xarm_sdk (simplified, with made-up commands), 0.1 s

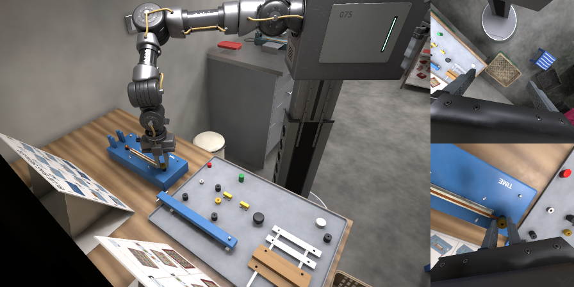R 284 -632 89, 1 0 -100, -9 100 0, 19. L 296 112 466, 0 0 -100, 0 100 0, 110. Camera 922 -393 714, -77 -5 -64, -5 100 -2
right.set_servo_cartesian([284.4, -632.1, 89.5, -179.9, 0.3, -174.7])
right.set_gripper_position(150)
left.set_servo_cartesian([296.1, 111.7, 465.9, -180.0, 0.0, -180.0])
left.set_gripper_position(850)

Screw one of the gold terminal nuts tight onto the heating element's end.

right.set_servo_cartesian([284.9, -631.4, 90.2, -179.9, 0.3, -175.1])
right.set_gripper_position(235)
left.set_servo_cartesian([295.8, 112.3, 466.0, -180.0, 0.0, -179.9])
